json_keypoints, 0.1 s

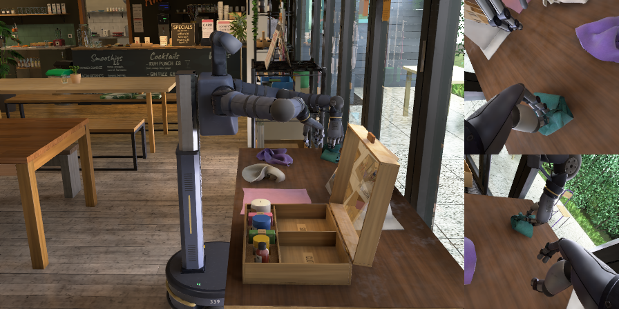R 479 -124 143, 0 0 -100, 91 43 0, 40, tips 15 19 124, 23 74 126, 6 74 125, -10 40 66, -22 39 59. L 614 49 75, 9 43 -90, 19 88 44, 1, tips 14 -35 125, 24 -50 126, 6 -52 126, -10 -43 56, -22 -42 51. Base. Camera 45 -2206 743, 3 95 -30, 100 -3 -2
{"right": {"points": [478.9, -124.8, 263.1, 452.1, -137.1, 142.9, 506.5, -111.5, 143.2], "thumb": [14.7, 19.3, 124.5], "index": [23.4, 74.3, 125.8], "middle": [6.0, 74.3, 125.2], "ring": [-9.9, 39.9, 65.9], "little": [-21.7, 39.2, 59.1]}, "left": {"points": [603.1, -2.4, 183.1, 616.1, 58.4, 80.0, 612.1, 40.0, 70.8], "thumb": [14.3, -35.1, 125.5], "index": [24.0, -50.4, 125.7], "middle": [5.9, -51.9, 125.6], "ring": [-10.1, -43.3, 55.9], "little": [-21.9, -42.1, 51.1]}, "base": [0.0, 0.0, 0.000]}

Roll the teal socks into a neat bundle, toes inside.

{"right": {"points": [479.1, -125.0, 263.2, 452.2, -137.2, 143.0, 506.7, -111.6, 143.3], "thumb": [14.9, 19.1, 124.5], "index": [23.4, 74.4, 125.7], "middle": [6.0, 74.4, 125.2], "ring": [-9.9, 39.8, 65.8], "little": [-21.3, 39.3, 58.6]}, "left": {"points": [600.2, -14.7, 170.1, 614.5, 49.5, 69.2, 610.6, 32.3, 59.8], "thumb": [17.2, -60.3, 116.2], "index": [20.5, -38.8, 120.9], "middle": [5.4, -41.7, 120.2], "ring": [-10.2, -43.0, 55.8], "little": [-21.3, -41.3, 51.3]}}
